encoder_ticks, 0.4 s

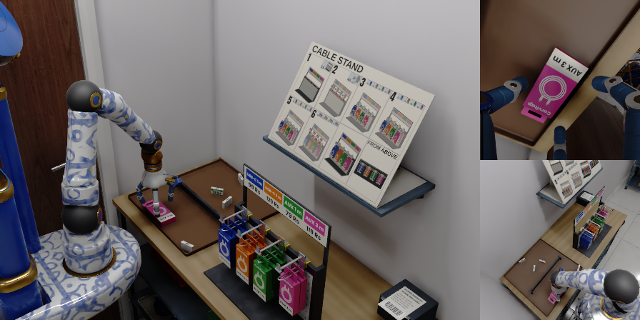R joints -49 14 -30 132 12 36 -171, 367 123 65, 1 0 -100, -100 -1 -1, 91, tips 0 -54 147, 47 27 146, -46 27 147. Torso joints 477. Base. Camera -404 -1342 1290, 51 67 -54, 79 -61 0
1489,2212,1708,3545,2187,2458,107,91,0,-54,147,47,27,146,-46,27,147,477,0,0,2048

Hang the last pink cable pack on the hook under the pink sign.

1559,2253,1790,3560,2200,2398,112,92,0,-53,147,46,27,146,-46,27,147,477,0,0,2048
